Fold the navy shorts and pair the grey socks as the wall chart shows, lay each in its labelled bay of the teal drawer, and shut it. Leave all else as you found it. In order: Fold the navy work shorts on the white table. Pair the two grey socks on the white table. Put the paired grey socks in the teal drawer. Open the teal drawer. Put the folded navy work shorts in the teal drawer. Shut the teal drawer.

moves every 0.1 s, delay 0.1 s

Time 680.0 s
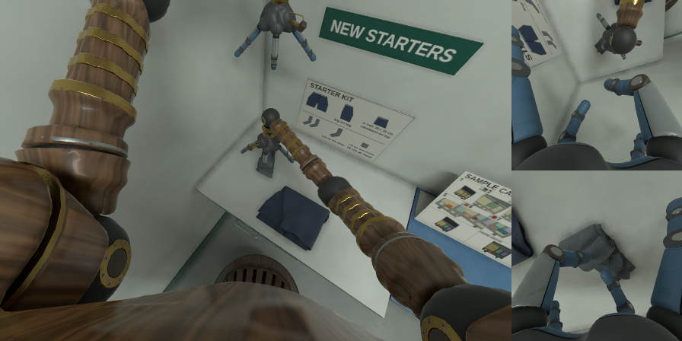C559 R511718403499600496524504597040t500469677i642500661m500528676r357500660e561644314 L514603438500600500489500401046t500532679i646500657m500467679r354500658e444529359 E510558

R497498482503504500500t500498501
R498499484503504499500
R497501485503504499500r497500497
R497502486503503499500
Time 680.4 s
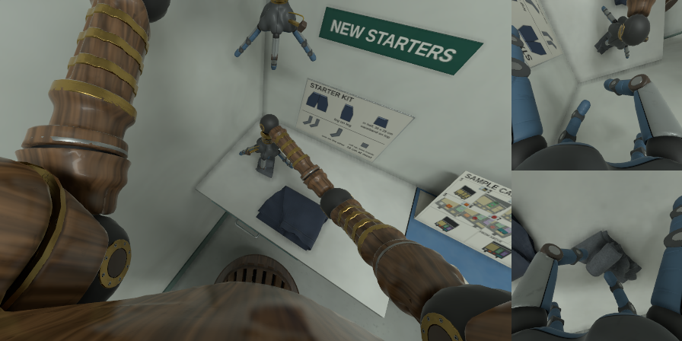C559 R510718397500600500529500596052t500464679i645500658m500535679r357500660e564651307 L514603439500600500490500401046t500532679i646500657m500467679r354500658e444529359 E510558

R497503487502503499500
R497503488502503499500
R498502491
R499502494501501499500
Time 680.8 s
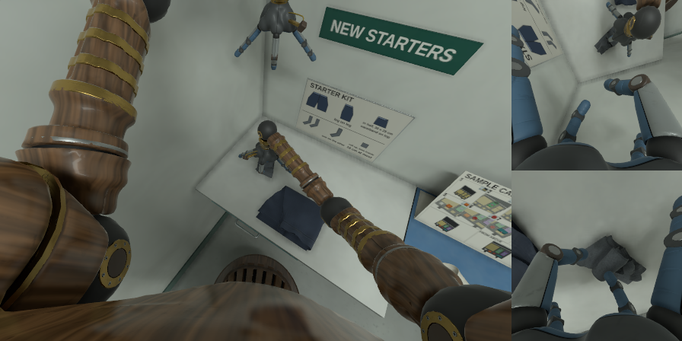C559 R508719391501600504534495594052t500464679i645500658m500535679r357500660e564656301 L514603439500600500490500401046t500532679i646500657m500467679r354500658e444529359 E510558

R500500497
hold
hold
R500501498t500503500m500498500r497500497
R499503497t500503499m500496499r498500498
